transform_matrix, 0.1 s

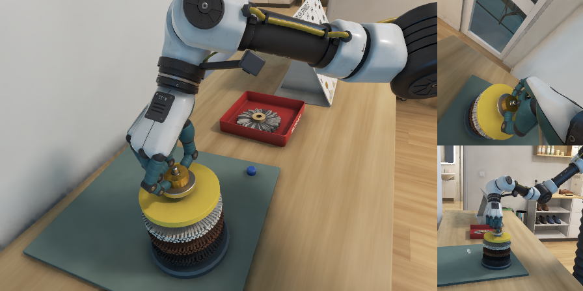R 522 -402 949, 0 -1 -100, 71 70 -1, 19, tips 15 23 107, 17 70 107, 6 44 67, -9 40 59, -21 40 54. Base. Camera 513 -91 1250, -15 -77 -62, -97 24 -6
matrix: -0.700 0.714 -0.004 0.522 0.714 0.700 -0.011 -0.402 -0.005 -0.010 -1.000 0.949; gripper: 0.019; thumb: 0.015 0.023 0.107; index: 0.017 0.070 0.107; middle: 0.006 0.044 0.067; ring: -0.009 0.040 0.059; little: -0.021 0.040 0.054
base: 0.000 0.000 0.000

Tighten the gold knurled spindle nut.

matrix: -0.324 0.946 0.000 0.521 0.946 0.324 -0.007 -0.403 -0.007 -0.002 -1.000 0.949; gripper: 0.004; thumb: 0.017 0.031 0.104; index: 0.018 0.060 0.104; middle: 0.006 0.044 0.064; ring: -0.010 0.041 0.057; little: -0.021 0.041 0.052
